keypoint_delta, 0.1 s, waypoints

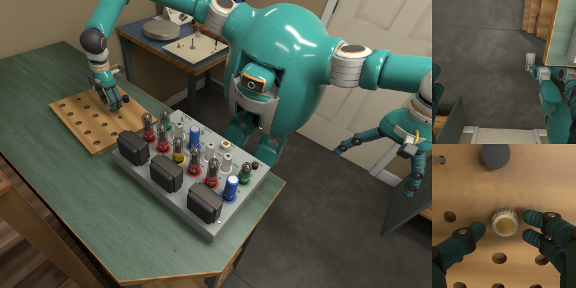R -329 605 730, 1 100 0, 79 -1 -61, 39, tips 0 -28 146, 12 28 147, -12 27 147. L 376 377 319, 0 100 0, -79 0 61, 126, tips 0 75 145, 12 -74 147, -12 -74 147. Base. Camera 650, 8 73 68, 99 -11 0

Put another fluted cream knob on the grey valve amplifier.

R500509500510500493491500508t500507500i500494500m500492500 L499500500 B500500500
